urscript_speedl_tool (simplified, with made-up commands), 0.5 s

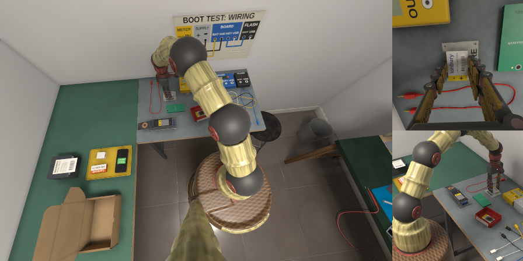R -193 845 638, 0 100 0, 9 0 -100, 41. Camera 878, 0 92 38, 100 0 0

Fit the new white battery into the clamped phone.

speedl(in_tool([-0.009, 0.067, -0.080, -0.01, 0.00, -0.01]), a=5)
rq_move(193)
